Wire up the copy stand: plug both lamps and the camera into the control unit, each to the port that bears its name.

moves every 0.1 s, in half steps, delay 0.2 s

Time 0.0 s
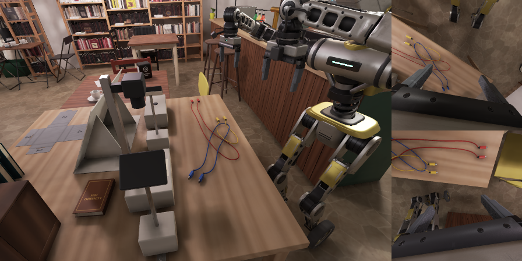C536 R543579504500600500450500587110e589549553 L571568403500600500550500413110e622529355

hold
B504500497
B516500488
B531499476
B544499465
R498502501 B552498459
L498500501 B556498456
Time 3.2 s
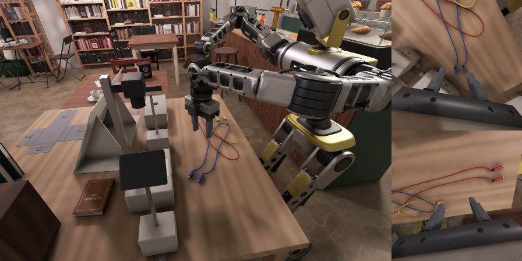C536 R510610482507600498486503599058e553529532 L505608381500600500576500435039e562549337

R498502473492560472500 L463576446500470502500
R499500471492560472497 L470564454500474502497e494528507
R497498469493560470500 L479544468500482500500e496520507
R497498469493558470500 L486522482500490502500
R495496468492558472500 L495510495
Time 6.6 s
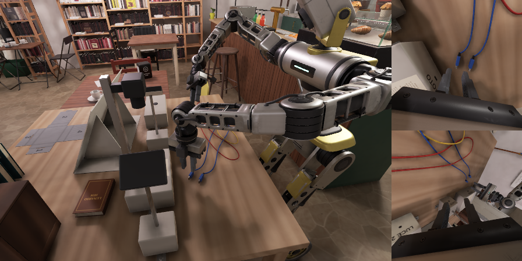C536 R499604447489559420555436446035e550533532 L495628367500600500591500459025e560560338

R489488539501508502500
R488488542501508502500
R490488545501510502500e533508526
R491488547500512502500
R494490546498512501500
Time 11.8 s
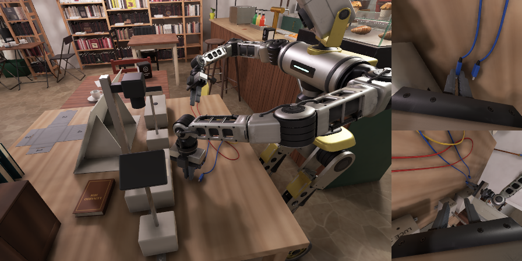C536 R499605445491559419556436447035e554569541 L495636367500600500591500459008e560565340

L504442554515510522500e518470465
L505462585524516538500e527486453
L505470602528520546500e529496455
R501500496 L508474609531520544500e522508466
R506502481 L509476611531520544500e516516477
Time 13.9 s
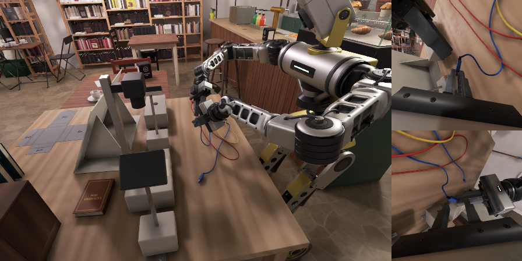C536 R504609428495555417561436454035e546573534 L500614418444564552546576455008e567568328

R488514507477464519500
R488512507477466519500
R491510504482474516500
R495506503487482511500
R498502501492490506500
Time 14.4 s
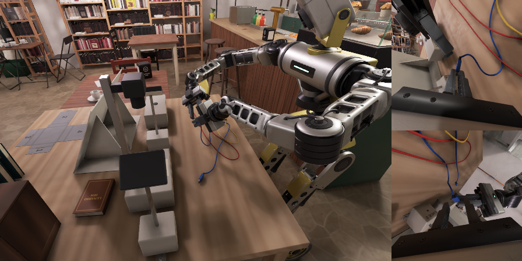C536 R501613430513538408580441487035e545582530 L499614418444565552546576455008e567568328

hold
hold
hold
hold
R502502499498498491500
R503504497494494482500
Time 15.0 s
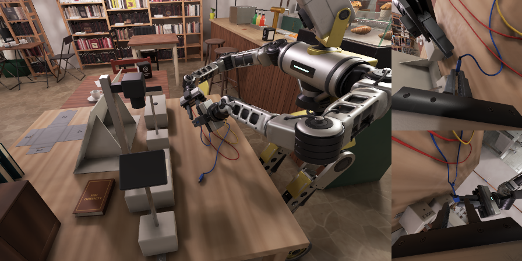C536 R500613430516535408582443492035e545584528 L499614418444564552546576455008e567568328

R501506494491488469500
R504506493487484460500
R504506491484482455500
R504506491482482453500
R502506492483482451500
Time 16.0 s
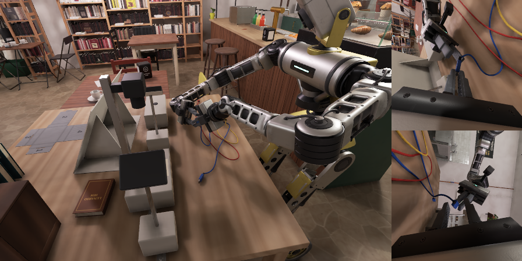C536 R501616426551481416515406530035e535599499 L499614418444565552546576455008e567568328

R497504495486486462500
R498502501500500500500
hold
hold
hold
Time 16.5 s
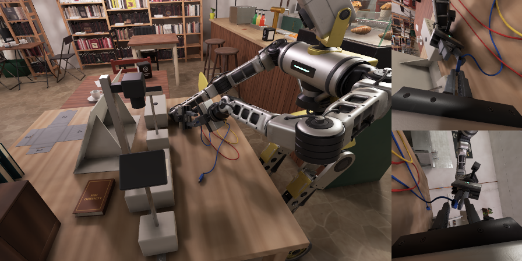C536 R501615426552468421499407537035e534601489 L500614418444564552546576455008e567568328

hold
R500502502504504509471
R501502502508508520474
R501494504509512531500
R501494502514514538508
R501496506515516542500
R500498508517518543506
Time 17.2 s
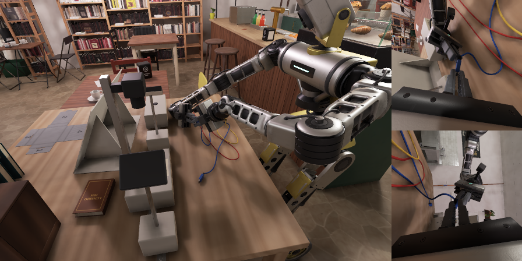C536 R501615426551482416517406530015e535598501 L500614418444564553546577455008e567568328

R500498508517518543500
R499498506514516544505
R497496505514516544500
R496496507517516543505
R498496510515516540500
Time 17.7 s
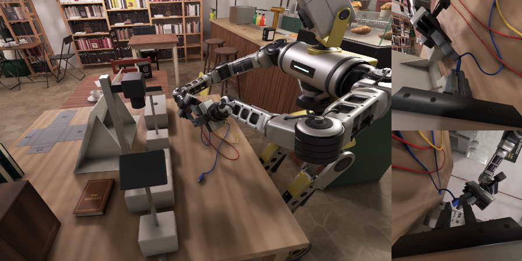C536 R501614428537514408558419511025e540591519 L499615418444564552546576455008e567568328

R498496508512514536500
R497496505510510527500
R497496503506506518500
R500500502502504509500
R500502500501502502503
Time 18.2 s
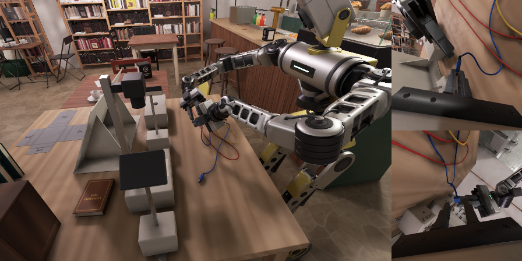C536 R500613430517535408581442493030e545585528 L500614418444564552546576455008e567568328

R500500500
hold
hold
R506506483508506494500
R512512468515514489500
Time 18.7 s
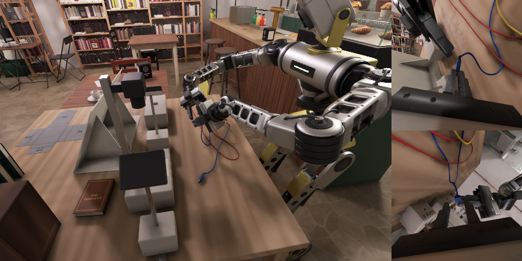C536 R500613430515536408583444492033e545584529 L499614418444564552546576455008e567568328

R510512465512512491500
R506510473
R502506484
hold
R500500500
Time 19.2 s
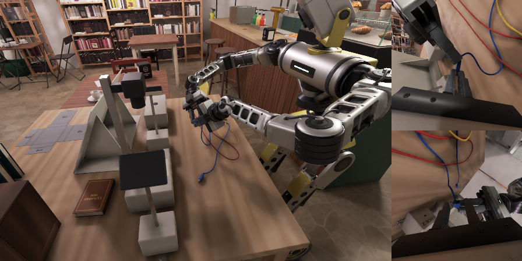C536 R502616423511543410578440481033e543584526 L499614418444564552546576455008e567568328

R500500500500500500466
hold
hold
hold
hold
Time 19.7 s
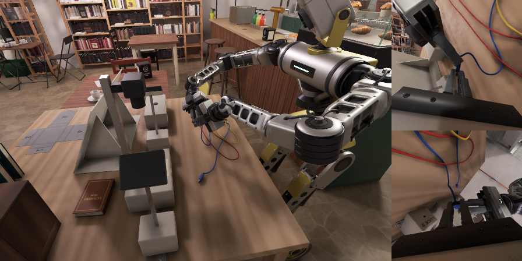C536 R502616423511543410578440481016e543584526 L500614418444564552546576455008e567568328

hold
L500500500500500500518
hold
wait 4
R495502511504506501500 L511486486
R487506530510514502500 L527466461
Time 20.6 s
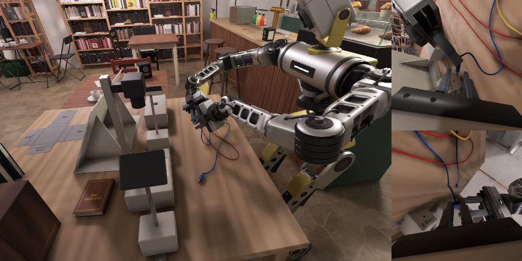C536 R502616423511542410578440481016e543584526 L500614418444564552546576455026e567568328

R475512554519526506500 L533458438
R463518582529540509500 L523464419e554466443
R456520603534550512500 L512474423e551470450
R453520614536554512500 L506484440e539482466
R450520618539554511500 L502492464
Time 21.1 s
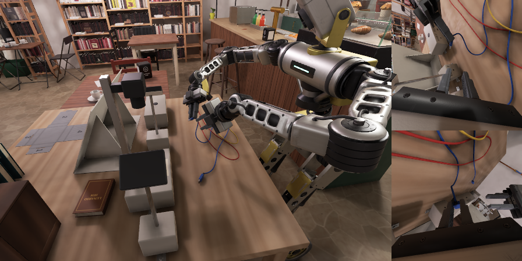C536 R494620440482560422571453447016e550574537 L506605401444564552546577455026e579561315

R450520620540556511500 L501498486
R451520622540556511500
R453518625538556513500
R455520607534550512500
R454524574525536508500
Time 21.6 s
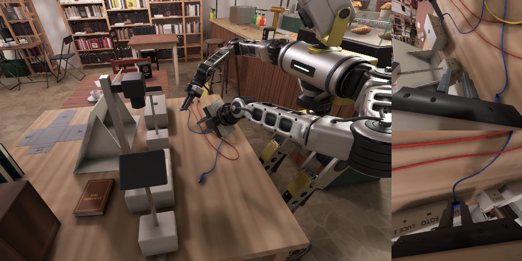C536 R482625473445577468535486407016e559567544 L506604396444564552546576455026e582560312

R456528541515522506500
R460532513
R473526500502502500500
R488510497
hold
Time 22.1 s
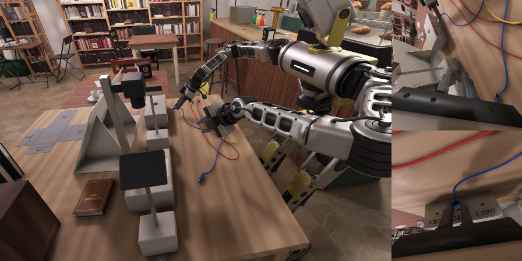C536 R471632484437577488518500402016e554571540 L506605396444564552546576455026e582560312

hold
hold
R500500500
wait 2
R486500499
R472498496e482502488
R473498494e480498487
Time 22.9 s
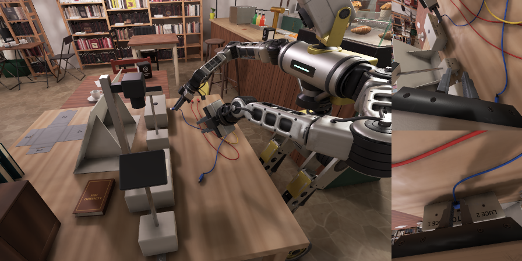C536 R470632484437577488518500402016e553571540 L506604397444564552546576455026e582560313

R480498497
R484500496
R484500498
R486500499
hold
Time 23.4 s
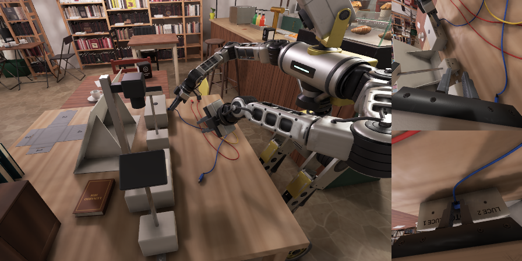C536 R465632483438577488518500402016e550571537 L506604397444564552546577455026e582560313

hold
R480502497499500506500
R472502496 L498500500
R476500497
R478500497499500506500
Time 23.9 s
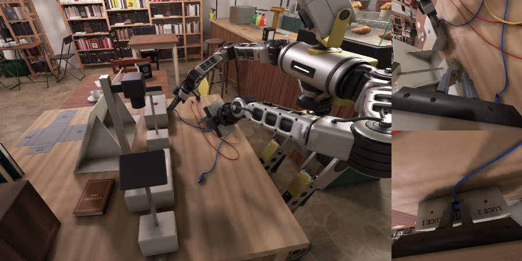C536 R464632483437577488518500402016e549572536 L506604397444564552546577455026e582560312

R486500499
R494500499
R498500500
R502500500
hold
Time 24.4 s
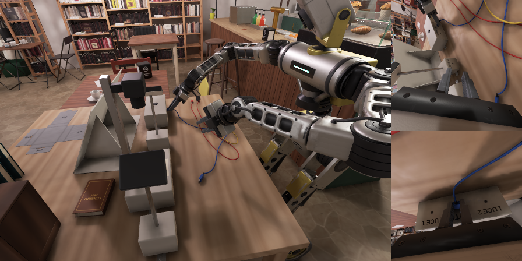C536 R464632483436576488518500402016e550572537 L506604396444564552546576455026e582560312

hold
R502500500
hold
hold
R502500500500500500516
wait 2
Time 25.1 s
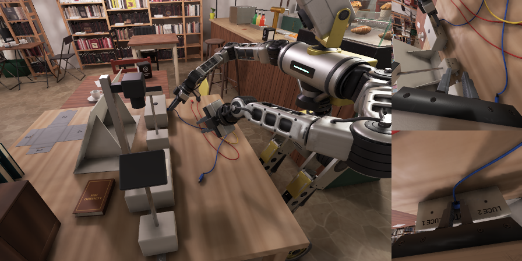C536 R464632483435575488518499402030e550572537 L506604396444564552546576455026e582560312

hold
L498508491497498495500
L497520477489494485500
R510484500 L496534456482488471500
R530456505 L494548435475480459500
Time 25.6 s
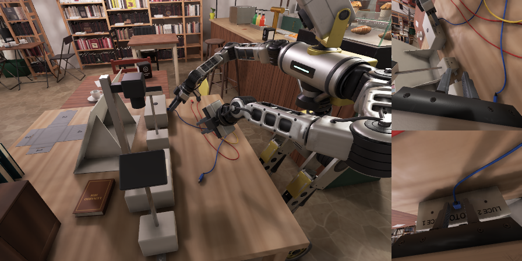C536 R464632483435575488518499402032e550572537 L506606394447569549551572453026e582559313

R542440487495498497500 L496558421468478452500e469472528
R548446452485494494500 L497560415465476447500
R547456421476490490500 L497556415465476447500
R544466399468486486500 L498552421468478452500
R542468389464484488500 L500542436474482461500
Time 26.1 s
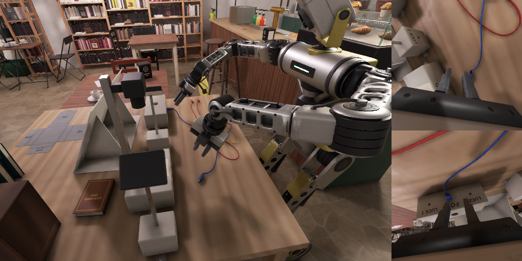C536 R475619474439576477522488403032e554568541 L504621373478596516584527453026e573554321

R544470389464484488500 L502528457482488473500
R544470389464486488500e474500480 L502514476489494485500
R544468389464486488500e472504477 L498504491495498495500
R543468393466484488500
R539472404468486488500 L500500500
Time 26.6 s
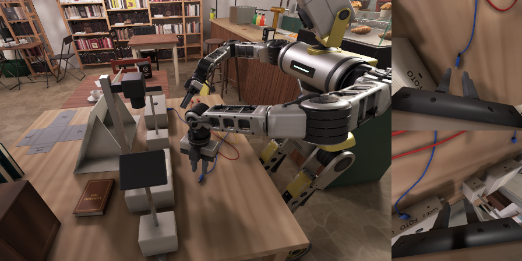C536 R487610443453569444531454417032e548569536 L504628363500600500592500460026e566556329

R530478423474490490500
R522484448483492494500 L500500500500500500500
R513492472491496496500 L500500500
R504496491
hold
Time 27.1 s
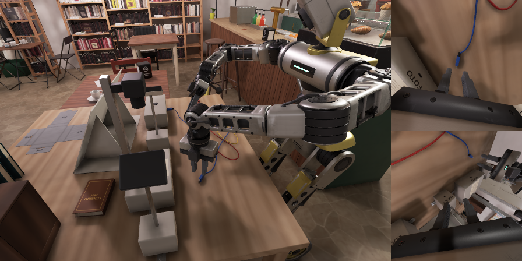C536 R494605425464559428534436431032e543573531 L504628363500600500592500460026e566556329

hold
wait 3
L498520500
L498538500
L498546500
L498542500
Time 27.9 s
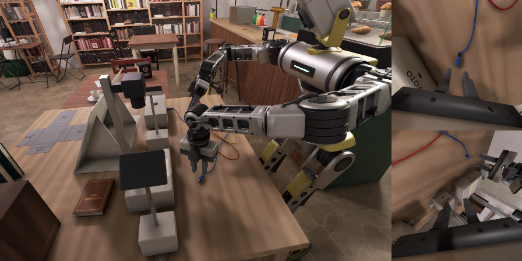C536 R494605425464559427533435431032e543573531 L504631363500600500592500460026e566559330

L500538500
L500530500
L500516500
hold
hold
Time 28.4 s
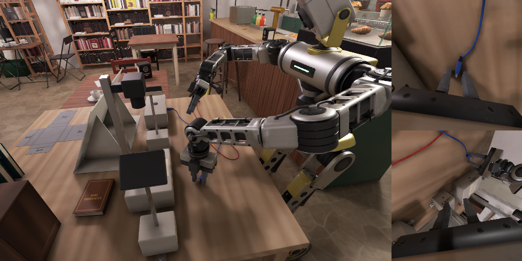C536 R494605425464559427533436431032e543573531 L504641363500600500592500460026e565564331

L500500500500500500474
hold
hold
hold
hold
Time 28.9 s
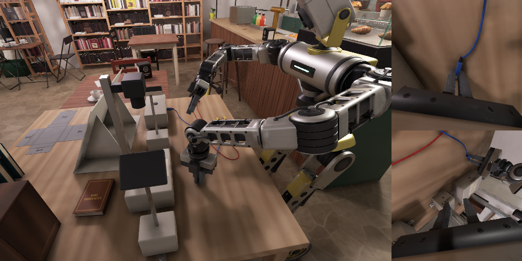C536 R494605425464559427533436431032e543573531 L504641363500600500592500460008e565564331

hold
L500476500e498480500
L500452502
L497434512501502502500
L492430525506508508500
L482442543520522521500
L476462560532534532500
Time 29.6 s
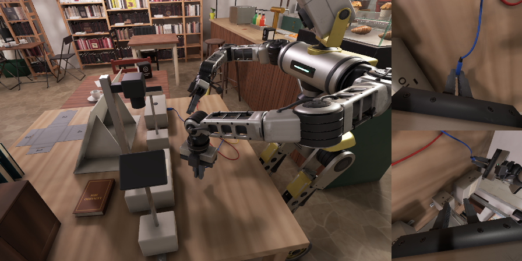C536 R494605424464559427533435431032e543573531 L503630365498600501591502458008e566557329

L473474572539538538500e523516470
R501502496 L472478578538540540500
R506504481e490502490 L471476580538540542500
R511508461e479506475 L474476578538538540500
R517512444500498502500e471516458 L477478573535536535500
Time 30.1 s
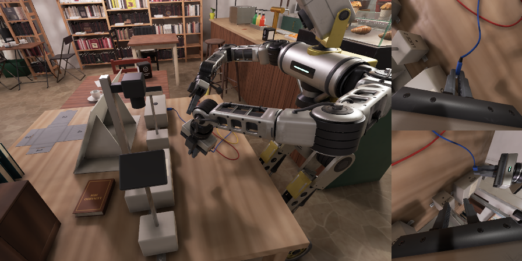C536 R495605424464559427533436431032e542573529 L497620383474590536566544439008e571562323

R521516435e468524452 L481480563530532531500
R517514444 L487484546523524524500
R511510460 L492490527515514516500
R507504479 L497496512506506508500
hold
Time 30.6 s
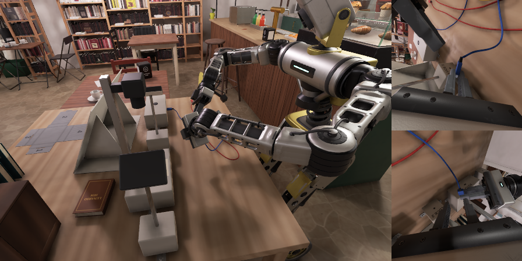C536 R499608409464558427534436432032e535579519 L492615399466566567531575442008e571574324

L500500500
hold
hold
R493512486
R486522470
R487524468
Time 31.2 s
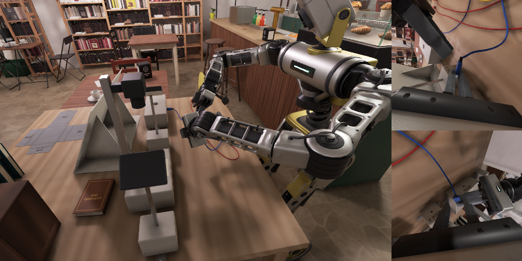C536 R499609407464558427534436432032e534580517 L491615400466564568529577442008e571574324

R489520477498500500500
R495510487
hold
hold
hold
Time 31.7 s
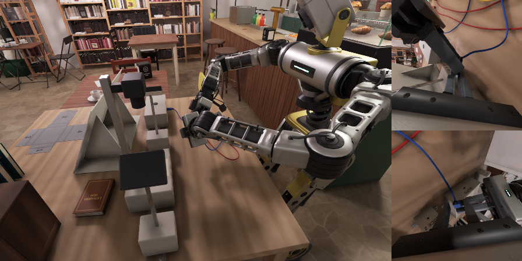C536 R497614401465558426534435432032e532583512 L491615400466564568529576442008e571574324

R500500502500500500468
hold
R500500500
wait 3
L500500500500500500518
hold
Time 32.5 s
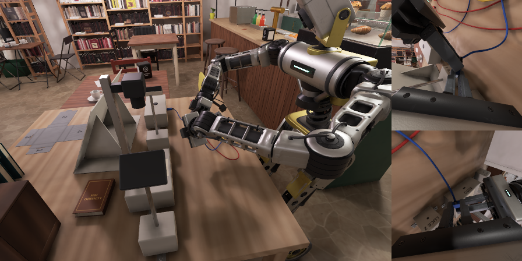C536 R497614401465558427534435432016e532583512 L491615400466564568529576442008e571574324

hold
hold
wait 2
R500504492505502503500 L507490487
R502510476513504505500 L519470461
R503518453525510508500 L526464434
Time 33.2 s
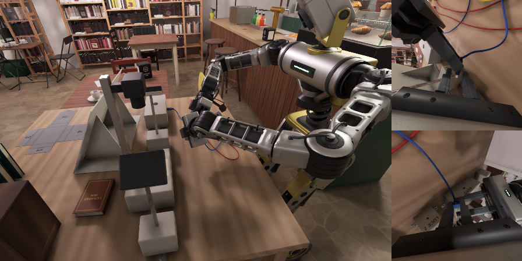C536 R497614400464559427535436431016e532583511 L492614399466565568529576442026e572574323

R503524435537516511500e463498387 L528476414
R503528423544520514500e464486354 L528488406
R503528417547520517500 L526492403
R503528417550520516500 L526492403
R504528419550522516500 L526494403e548494470
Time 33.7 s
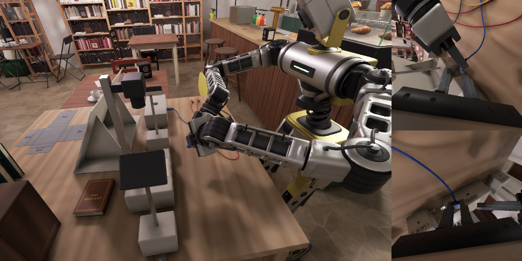C536 R497621382448574457528468410016e524582478 L499608376465564568529576442026e585572312

R497528432540518513500 L526494403e543494475
R487530452524510510500 L526494403e540494478
R475530474511504505500 L526496403e537494482
R470530487504502501500 L526494403e532494485
R477522493 L525494409
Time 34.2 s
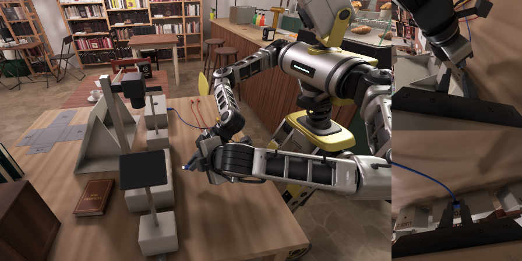C536 R494629367437577489517500401016e532579445 L506606349465564568529577442026e597571305

R490510498 L523494417
L517496434
L512498458
L505500479
L502500492
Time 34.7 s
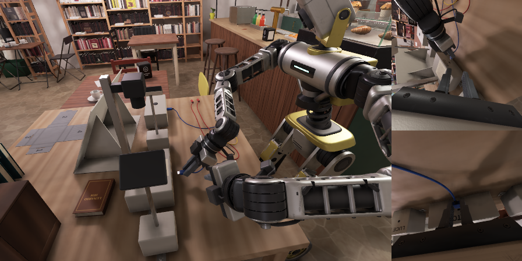C536 R491631366437577489517500401016e533580443 L512605329466564568529577443026e602570303

hold
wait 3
L498500500
hold
hold
hold
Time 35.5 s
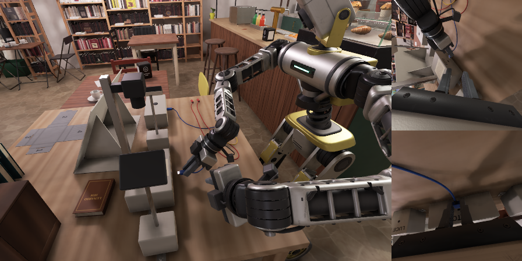C536 R491631366437577489517500401016e533580443 L512605328466564568529576442026e602570303

R484500496
R473502494500498500500
R475500494
R481498495
R482498496
R484498496
